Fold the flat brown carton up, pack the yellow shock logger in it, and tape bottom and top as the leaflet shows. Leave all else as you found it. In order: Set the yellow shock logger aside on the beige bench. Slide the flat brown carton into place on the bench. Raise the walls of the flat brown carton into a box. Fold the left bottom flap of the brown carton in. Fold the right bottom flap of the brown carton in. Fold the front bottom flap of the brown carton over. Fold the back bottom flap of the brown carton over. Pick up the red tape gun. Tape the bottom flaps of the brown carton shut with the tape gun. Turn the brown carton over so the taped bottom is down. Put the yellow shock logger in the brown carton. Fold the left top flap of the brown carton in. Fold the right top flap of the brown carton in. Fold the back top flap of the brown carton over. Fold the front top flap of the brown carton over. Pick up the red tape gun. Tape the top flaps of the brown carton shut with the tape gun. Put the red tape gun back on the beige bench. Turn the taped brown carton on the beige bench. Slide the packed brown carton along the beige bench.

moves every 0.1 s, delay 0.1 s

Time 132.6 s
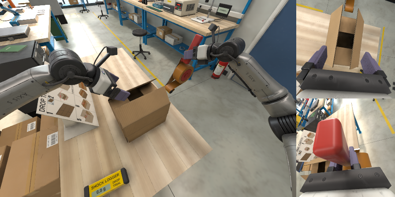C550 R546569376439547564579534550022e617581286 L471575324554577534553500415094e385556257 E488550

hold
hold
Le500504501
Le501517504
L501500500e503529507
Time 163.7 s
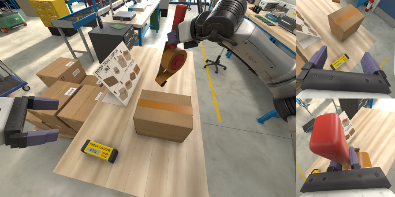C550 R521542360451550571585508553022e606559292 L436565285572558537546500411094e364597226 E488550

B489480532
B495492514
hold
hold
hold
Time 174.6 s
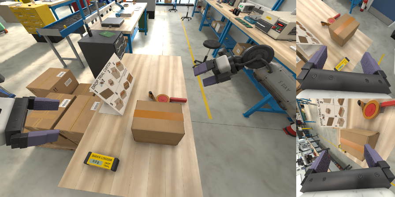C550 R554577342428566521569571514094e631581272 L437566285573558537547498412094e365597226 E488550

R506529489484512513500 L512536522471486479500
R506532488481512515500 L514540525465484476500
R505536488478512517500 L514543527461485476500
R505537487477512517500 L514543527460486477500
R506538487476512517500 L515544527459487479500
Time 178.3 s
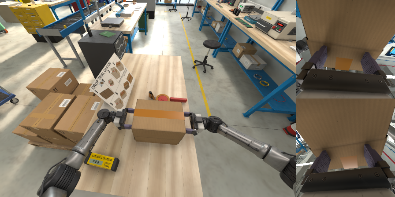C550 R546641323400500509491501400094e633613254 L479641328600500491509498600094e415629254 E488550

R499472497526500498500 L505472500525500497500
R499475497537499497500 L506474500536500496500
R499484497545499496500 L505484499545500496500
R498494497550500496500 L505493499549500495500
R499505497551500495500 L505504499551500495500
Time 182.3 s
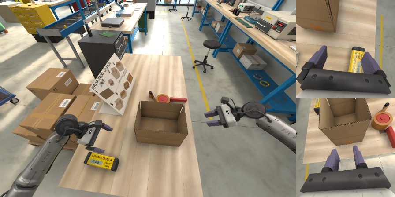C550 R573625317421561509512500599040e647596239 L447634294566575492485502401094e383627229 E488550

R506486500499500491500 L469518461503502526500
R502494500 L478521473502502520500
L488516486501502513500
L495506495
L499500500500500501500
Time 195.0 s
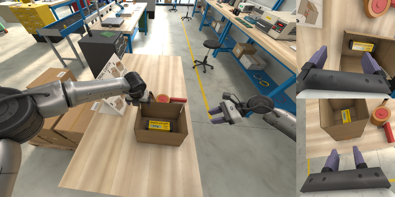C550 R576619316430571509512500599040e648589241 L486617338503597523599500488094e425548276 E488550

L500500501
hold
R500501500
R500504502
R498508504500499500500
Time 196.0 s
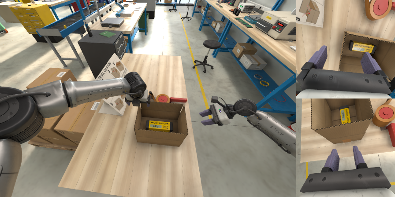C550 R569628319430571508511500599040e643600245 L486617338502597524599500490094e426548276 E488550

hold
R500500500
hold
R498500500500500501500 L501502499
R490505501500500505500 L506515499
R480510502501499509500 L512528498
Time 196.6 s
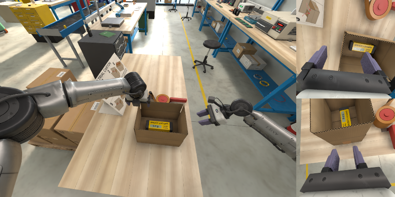C550 R566629319429570508511500599040e642603247 L486617338502597524599500490094e426548276 E488550

R475512502501499511500 L514534497
R475511502501500511500 L514532497
R478505503501500507500 L515519498
R479499502 L517505499
R479498503 L517499499
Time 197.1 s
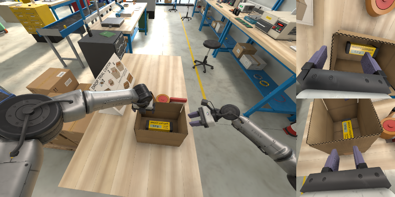C550 R554634321419557508510500600040e636614249 L493632337502597523599500490094e433557279 E488550

R477502503 L518500498
R476507501 L518502498
R476511501 L519503498
R480513501 L520505498
R486513501 L520507498
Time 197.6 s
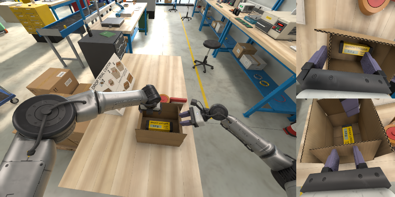C550 R542635322418557508510500600040e629619254 L502633336502597524599501490094e440558280 E488550

R490513500 L519510498500499499500
R492515500 L519513497
R493515499 L516515497
R495515499 L515516497e514509500
R497514499 L513517498e514509500
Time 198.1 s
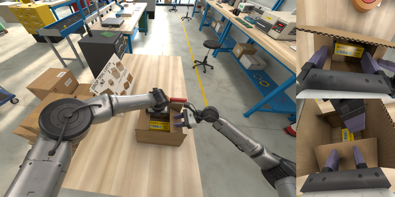C550 R536641323418557508510499600040e625624255 L511638335502597524600501490094e448563280 E488550

R498512499 L512518498
R499510499 L509518498
R500507499 L507517498
L504513499
R504502498 L503510499
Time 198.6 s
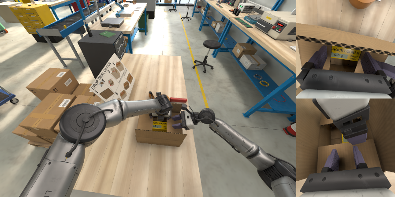C550 R535645323418557508510500600040e623626255 L516647335502597524600501491094e454569280 E488550

R520496495500500503500
R537488490500500507500 L501503499
R545484483501500516500
R540482476502500523500
R524482469502500517500
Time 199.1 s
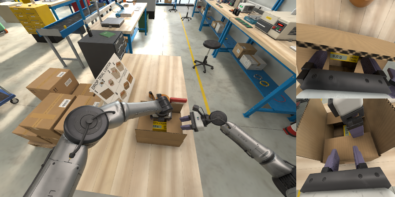C550 R547642319412547508510500600040e632622245 L517649334502597524600500490094e455570280 E488550

R508483465501500507500
R495485465
R486489469
R478495479
R472500489
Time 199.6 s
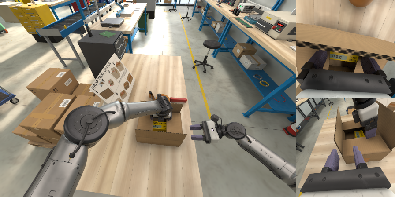C550 R551633302406533509510500599040e641616230 L517649334502597524600500490094e455570280 E488550

R468503497
R468505501500500500460
R480504501
R494501500
hold
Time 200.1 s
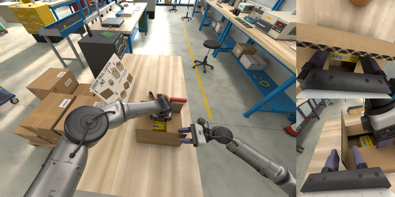C550 R536634300406532509510500600040e636622236 L517649334502597524600500491094e455570280 E488550

hold
R500501500
hold
hold
hold
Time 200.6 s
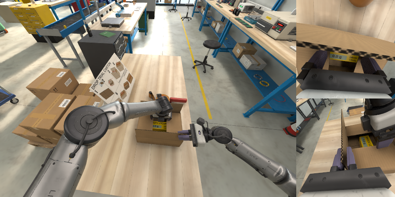C550 R536635300406533509510500600007e636622236 L517649334502597524600500491094e455570280 E488550

hold
hold
R500500500
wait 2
R501501505491500501500
R501501510481500502500
R501502512477500502500
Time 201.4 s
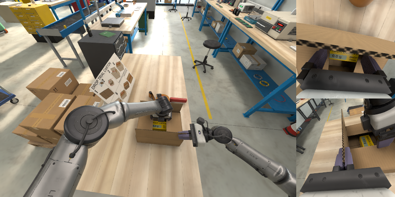C550 R536635300406533508510506599003e635622237 L517649334502597524600500491094e455570280 E488550

R501503512477500502500
R501504511477500502500
R501505510478500502500 L499497500
R500504507486500501500 L498471502
L497444505
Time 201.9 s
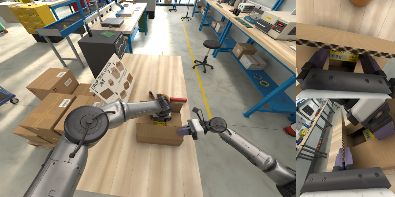C550 R537636306404529494509546588003e631624244 L517649334502597524600500491094e455570280 E488550

L495437507
R500501501497500500500 L494445508500503500500
R500503503491500501500 L496463507502518498500
R500505506484500502500 L500480506504533495500
R500507508480500502500 L502493505505540493500
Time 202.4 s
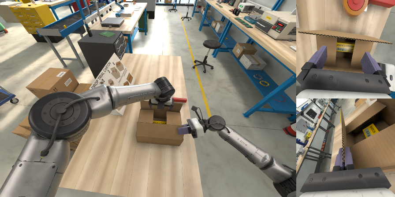C550 R537637307404528493508550586003e630624246 L515623337504597524599499485094e449555279 E488550

R500507507480500502500 L503498504505541493500
R500507506481500502500 L504500503505541493500
R500507505483500502500 L503500503505541493500
R499507504485500501500 L503500503506542494500
R499506503487500501500 L502500503506542494500
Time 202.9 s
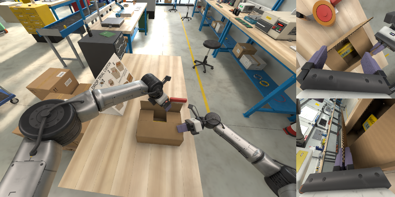C550 R537640311403520484506578563003e626626250 L517619340535592517556494417094e438565280 E488550

R499504502492500501500 L503500502505542493500
L502505501505539494500
L501528500503524501500
L500548497502509507500
L499538489501501506500
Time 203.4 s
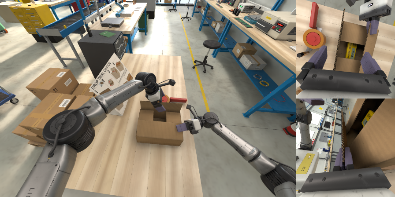C550 R537641312403517482505585553003e624627251 L518624341547588495491499400094e443577280 E488550

L498515483
L497503481
L497502480500500501500
L498503480
L499504479e485495498
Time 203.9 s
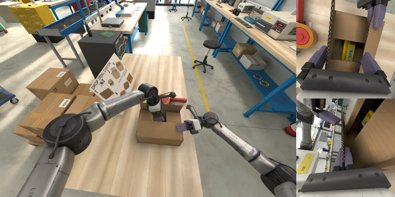C550 R537641312403517481505585553003e624627251 L517634333542591496491500400094e438581280 E488550

R500500501 L500505479
L501505482
L501504488
hold
hold
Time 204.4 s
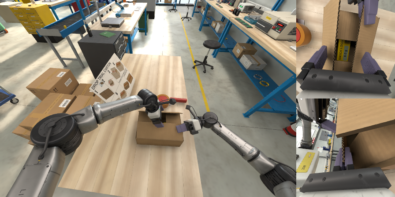C550 R537642311404517479504585553003e624627251 L516636325542591497491501400094e432579279 E488550

hold
R500500502501503500519
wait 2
R503499502501503500500
R517498499
R533498497 L501502497499500500485
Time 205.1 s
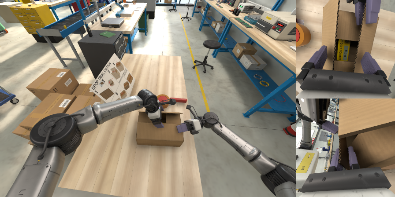C550 R538641312403518481505584554022e625627251 L516636325542591497490501400094e432579279 E488550

R541498496
R540495494 L501503499499500500490
R536485488 L501506499499500500490
R534474482 L501510498499500500472
R533469479 L501513498
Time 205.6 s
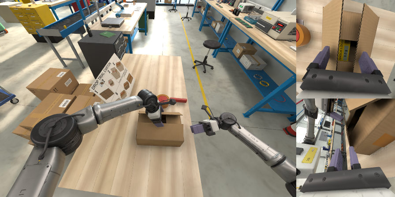C550 R559636308403518482506584554022e635618243 L516637325542591497490501400085e432580279 E488550

R531471480 L501517497499500500468
R519483487 L501521496
R506495494 L501523496498500500470
L501524497
L501524498
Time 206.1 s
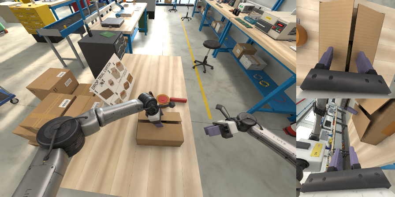C550 R569627301403518482506584554022e646603236 L516643325542591496490500400060e433583279 E488550

R500500499 L501517497
L500507498499500500540
L500490498499500500540
L500472498500500500540
L497458499500500500540
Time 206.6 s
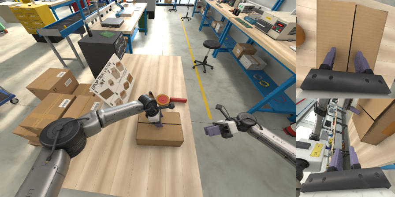C550 R569626301403518482505584554022e646603236 L516643325542591496490500400053e433585279 E488550

L493449501499500500540
L492445502499500500532
L492448502
L496468500
hold
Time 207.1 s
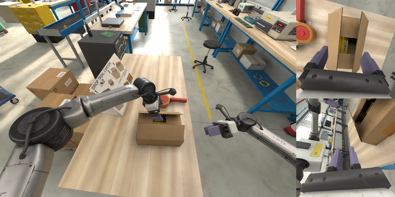C550 R569626301403518482505584554022e646603236 L513617325542591496490500400093e428571279 E488550

hold
L500500500
hold
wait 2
B499499501
B497493511
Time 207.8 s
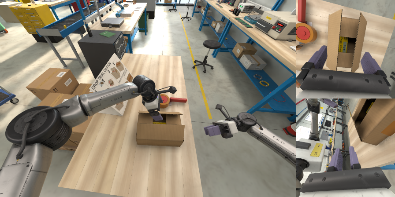C550 R569627301403518482505584554022e646603236 L513616325542591495490499400094e428569279 E488550

B495483528
B491473545
B487466556
B485465558
B485469552
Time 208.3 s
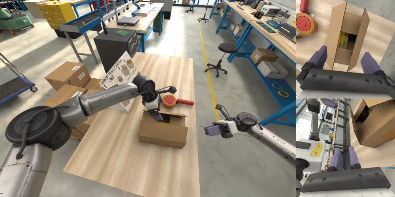C550 R569627301403518482505584554022e644603233 L513616325542591495490499400094e428569281 E488550

B489478539
B494489520
B496495511
L498500500500500500500 B494490520
B488480539
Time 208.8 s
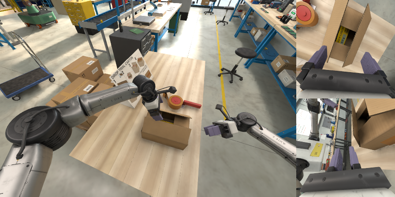C550 R569627301403518482505584554022e646603235 L512616325542591495490499400094e428569280 E488550

B481472553
B477469558
B478471555
B482478545
B488488528
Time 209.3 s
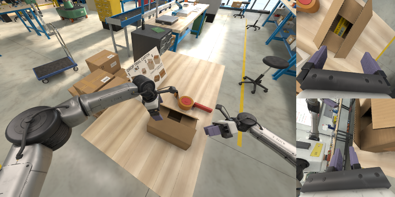C550 R569627301403518482505584554022e645603234 L513616325542591495490499400094e428569281 E488550

hold
hold
hold
hold
hold
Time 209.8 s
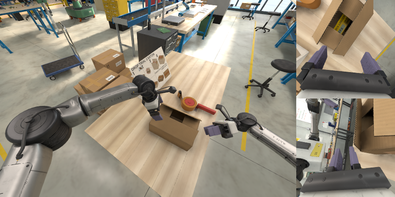C550 R569626301403518482505584554022e646603236 L513616325542591495490500400094e428569279 E488550

hold
hold
R504501509490504493540
R509502518480508486540
R514502526472512482540
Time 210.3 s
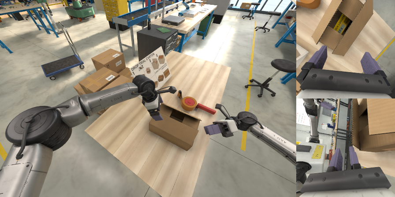C550 R570627303404523484513588545022e646602237 L513616325542591495490499400094e428569279 E488550

R516503531468516479540
R516503532467519478540
R517504532467522479540
R517504532468525480535
R517504532469527481500
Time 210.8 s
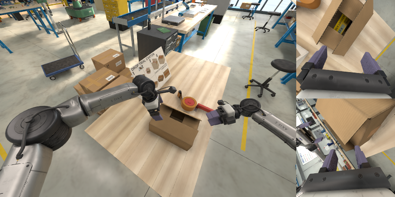C550 R579629320414551493551583479053e645596246 L513616325542591495490500400094e428569279 E488550

R517504532471529482500
R517505532472530482500
R517505532474533483500
R517505532476535484500
R518506532478536485500
